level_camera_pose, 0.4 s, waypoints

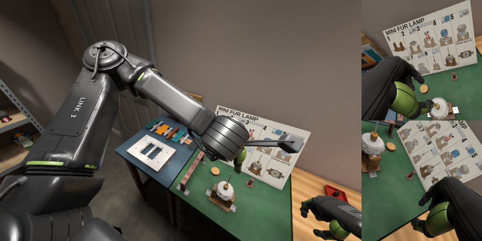R 379 460 113, 0 100 -1, -8 1 100, 15, tips 15 26 124, 15 68 125, 7 44 74, -10 40 66, -22 39 59. L 178 344 235, 27 96 -10, -34 0 -94, 22, tips 15 -21 125, 15 -72 126, 6 -43 74, -10 -41 66, -21 -39 59. Base. Camera 634, 0 61 80, 100 0 0
R595615278500600499492501600015t500500500i500500500m500500500r500500500l500500500 L544586309527596490466500406022t500500500i500500500m500500500r500500500l500500500 B500500500

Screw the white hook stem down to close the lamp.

R595615278500600499492501600014m500499500r500501499 L544583309527596490466500406021i500500499l501500500
